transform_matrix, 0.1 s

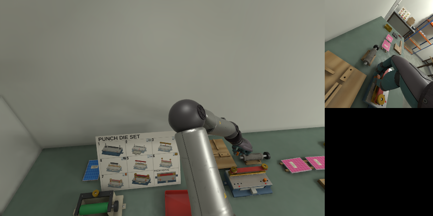R 500 -309 149, 0 -1 -100, 5 -100 1, 5, tips 16 35 124, 23 53 125, 6 57 126, -10 42 57, -22 41 52. Base. Camera 29 145 846, 79 -8 -61, -10 -100 0
matrix: 0.999 0.048 0.004 0.500 0.048 -0.999 -0.009 -0.309 0.003 0.009 -1.000 0.149; gripper: 0.005; thumb: 0.016 0.035 0.124; index: 0.023 0.053 0.125; middle: 0.006 0.057 0.126; ring: -0.010 0.042 0.057; little: -0.022 0.041 0.052
base: 0.000 0.000 0.000

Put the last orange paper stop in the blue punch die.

matrix: 0.997 0.074 -0.005 0.429 0.074 -0.997 0.001 -0.293 -0.005 -0.001 -1.000 0.145; gripper: 0.000; thumb: 0.016 0.049 0.119; index: 0.022 0.048 0.123; middle: 0.005 0.048 0.122; ring: -0.010 0.042 0.056; little: -0.021 0.041 0.052
